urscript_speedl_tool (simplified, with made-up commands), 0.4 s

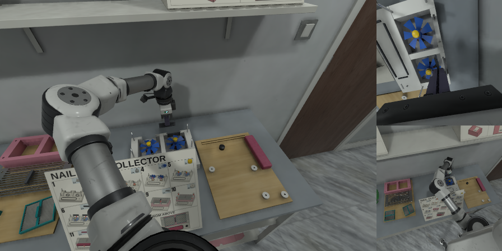R -100 538 579, 1 100 0, -21 0 98, 3. Base. Camera 673, 0 70 72, 100 0 0

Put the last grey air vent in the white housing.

speedl(in_tool([0.182, 0.034, 0.086, 0.00, 0.00, 0.00]), a=5)
rq_move(255)
set_base([0.000, 0.000, 0.000])
